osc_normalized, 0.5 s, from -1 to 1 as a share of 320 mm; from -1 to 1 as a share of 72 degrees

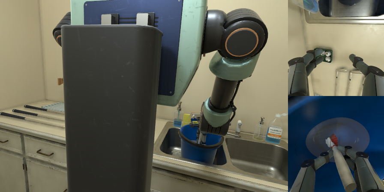R 617 -206 38, 25 7 -97, 93 26 25, 6, tips 0 -13 144, 12 11 146, -12 9 146. L 684 170 240, 24 0 -97, -97 0 -24, 67, tips 0 43 145, 12 -42 147, -12 -41 147. Base. Camera -399 -167 510, 93 31 -21, 32 -94 6

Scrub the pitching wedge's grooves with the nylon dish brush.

[-0.080, -0.011, 0.292, 0.018, -0.068, 0.000, 1.00, 0.000, 0.000, 0.000, 0.000, 0.000, 0.000, 0.000, 0.000, 0.000, 0.004, 0.001, -0.054, 0.000, 0.000, 0.000, 0.21, 0.000, -0.023, 0.000, 0.000, 0.022, 0.000, 0.000, 0.022, 0.000, 0.000, 0.000, 0.000]
